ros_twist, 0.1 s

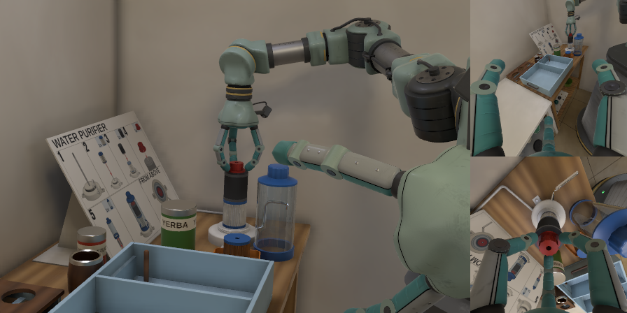R 118 -713 186, 0 0 -100, 31 95 0, 41, tips 0 -28 146, 25 14 146, -25 14 146. L 468 70 355, -13 -95 -28, -94 3 34, 142, tips 0 82 147, 71 -41 147, -71 -41 147. Base. Camera 781 390 498, -50 -84 -22, -86 50 4

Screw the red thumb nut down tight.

right_twist: {linear: {x: 0.006, y: 0.000, z: 0.001}, angular: {x: 0.02, y: 0.00, z: 1.96}}
right_gripper: {position: 0.041}
right_thumb: {thumb_x: 0.000, thumb_y: 0.000, thumb_z: 0.000}
right_index: {index_x: 0.000, index_y: 0.000, index_z: 0.000}
right_middle: {middle_x: 0.000, middle_y: 0.000, middle_z: 0.000}
left_twist: {linear: {x: 0.000, y: 0.000, z: 0.000}, angular: {x: 0.00, y: 0.00, z: 0.00}}
left_gripper: {position: 0.142}
left_thumb: {thumb_x: 0.000, thumb_y: 0.000, thumb_z: 0.000}
left_index: {index_x: 0.000, index_y: 0.000, index_z: 0.000}
left_middle: {middle_x: 0.000, middle_y: 0.000, middle_z: 0.000}
cmd_vel: {linear: {x: 0.000, y: 0.000}, angular: {z: 0.00}}
